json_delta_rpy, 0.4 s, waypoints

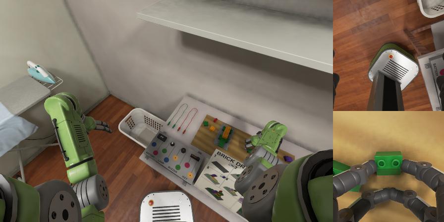R 398 -580 31, 0 0 -100, 24 97 0, 25, tips 19 -20 146, 18 21 146, -18 5 140, -18 -4 139. L 410 336 283, 0 0 -100, 54 -84 0, 126, tips 18 74 147, 18 -74 147, -18 -74 147, -18 74 147. Base. Camera 106 -5 901, 58 -3 -81, -5 -100 0

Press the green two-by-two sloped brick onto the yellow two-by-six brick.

{"right": {"position": {"x": 1.0, "y": 2.9, "z": 28.6}, "rotation": {"roll": 0.0, "pitch": 0.0, "yaw": 2.9}, "grip": 0.08, "thumb": {"thumb_x": -1.0, "thumb_y": 31.9, "thumb_z": -16.5}, "index": {"index_x": 0.0, "index_y": -44.0, "index_z": -25.9}, "middle": {"middle_x": 0.0, "middle_y": -25.9, "middle_z": -15.7}, "ring": {"ring_x": 0.0, "ring_y": 24.6, "ring_z": -15.3}}, "left": {"position": {"x": -0.1, "y": 0.2, "z": 0.0}, "rotation": {"roll": -0.1, "pitch": 0.0, "yaw": 0.0}}}
